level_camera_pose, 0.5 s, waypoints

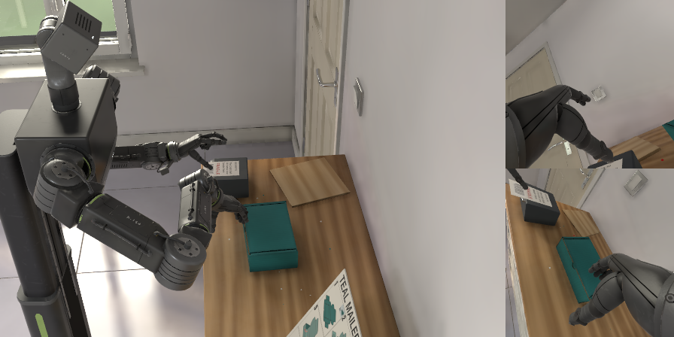R -97 1244 1396, -4 100 -3, 79 5 61, 74, tips 12 -4 104, 18 82 105, 3 83 105, -10 83 102, -24 83 89. L -135 1235 1704, 89 45 -6, -45 88 -18, 81, tips 13 10 103, 20 -88 105, 5 -90 105, -8 -34 56, -18 -32 50. Base. Camera 1397, -1 60 80, 100 2 0
R476811599496600497579505561074t500500500i500500500m500500500r500500500l500500500 L466809676589545494455588482081t500500500i500500500m500500500r500500500l500500500 B500500500

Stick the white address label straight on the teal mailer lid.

Ri500499500r500499500l501501500 L440811685582557503443582498081t499500500i500499499
